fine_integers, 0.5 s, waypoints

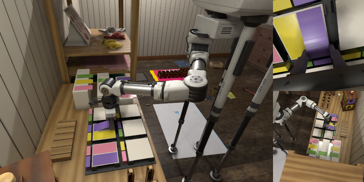R 746 181 51, 0 0 -100, 1 -100 0, 50. Base. Camera 753 798 659, -18 -82 -55, -98 19 4
74624,18138,5073,31373,180,-60,4977,0,0,0

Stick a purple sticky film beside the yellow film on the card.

74628,18129,4641,31342,179,25,6177,6,0,-1
